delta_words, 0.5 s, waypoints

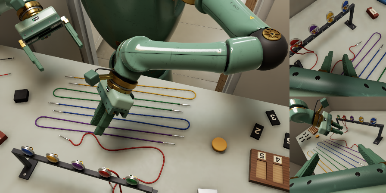R -229 508 511, 58 45 -69, -80 13 -59, 110. L -120 582 335, -48 76 -44, -38 27 88, 28. Camera 699, 0 81 59, 100 0 0

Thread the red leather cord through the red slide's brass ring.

R right 0 tipaway 0 L left 53 down 44 away 30 tipaway 13 ccw 17 tipleft 6
